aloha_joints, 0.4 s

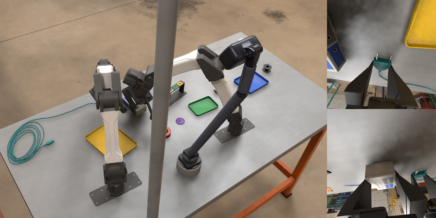R joints 49 29 93 35 110 37, 380 18 22, 50 6 -87, -13 99 -1, 60. L joints 22 30 91 45 97 26, 445 146 14, 28 3 -96, -9 100 0, 40. Camera -646 619 1227, 57 -41 -71, -54 -84 6
[0.387, 0.516, 1.591, 0.783, 1.700, 0.456, 0.53, 0.853, 0.499, 1.623, 0.614, 1.912, 0.653, 0.79]

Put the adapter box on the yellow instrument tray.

[0.380, 0.511, 1.591, 0.786, 1.674, 0.456, 0.40, 0.840, 0.499, 1.582, 0.693, 1.862, 0.664, 0.66]
